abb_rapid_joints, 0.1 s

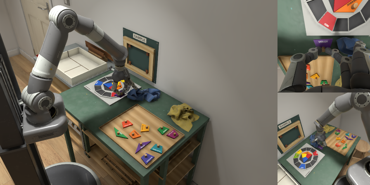R joints -28 26 -7 112 -8 48 -16, 526 189 98, 2 1 -100, 93 37 2, 8, tips 0 -18 175, 30 105 172, 0 14 176, -30 102 174. Torso joints 721. Camera 187 -997 1009, 29 75 -60, 94 -35 2
MoveAbsJ [-27.8,25.9,-6.8,111.8,-8.2,48.4,-15.7], vmax, fine, tool0;
g_MoveTo 8.4;
Set_thumb [0.0,-18.0,175.0];
Set_index [30.3,105.4,172.0];
Set_middle [0.0,13.7,176.5];
Set_ring [-30.3,102.1,173.9];
Set_torso [721.0];

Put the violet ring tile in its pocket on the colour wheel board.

MoveAbsJ [-27.4,25.2,-2.6,112.7,-10.6,47.8,-25.8], vmax, fine, tool0;
g_MoveTo 0.0;
Set_thumb [0.0,-9.8,171.7];
Set_index [30.3,108.4,170.0];
Set_middle [0.0,-0.3,170.7];
Set_ring [-30.3,107.9,169.4];
